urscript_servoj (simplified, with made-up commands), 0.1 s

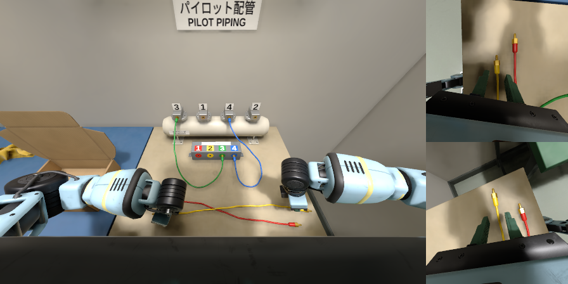R joints 83 54 -100 121 61 -97 -8, 331 -316 55, -7 -38 -92, -99 17 1, 35. L joints 72 34 -94 125 -129 109 170, 303 186 47, 8 37 -92, 98 -21 0, 35. Torso joints 488. Base. Head 0 47. Camera 132 0 611, 68 0 -73, 0 -100 0
right: servoj([1.4470, 0.9461, -1.7443, 2.1153, 1.0662, -1.6861, -0.1470])
right: rq_move(175)
left: servoj([1.2569, 0.5993, -1.6452, 2.1753, -2.2547, 1.9089, 2.9619])
left: rq_move(175)
set_torso([0.488])
set_base([0.000, 0.000, 0.0000])
set_head([0.0000, 0.8207])

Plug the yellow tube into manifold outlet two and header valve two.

right: servoj([1.4148, 1.0030, -1.7624, 2.0990, 1.0185, -1.6313, -0.1864])
left: servoj([1.2407, 0.6183, -1.6692, 2.1546, -2.2970, 1.8686, 2.9282])
set_base([0.000, 0.000, -0.0001])
